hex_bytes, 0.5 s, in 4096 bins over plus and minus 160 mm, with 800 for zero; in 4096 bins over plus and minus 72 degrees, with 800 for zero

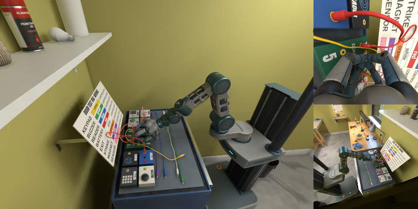R -132 643 620, -84 53 -7, -43 -60 67, 4, tips 0 -11 158, 14 0 155, 0 12 156, -12 0 158. Base. Camera 1676, -1 55 83, 100 1 0

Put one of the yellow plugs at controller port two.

7F47F180E800800800FFF8008008009198008C08009288B57EB80080D800800800
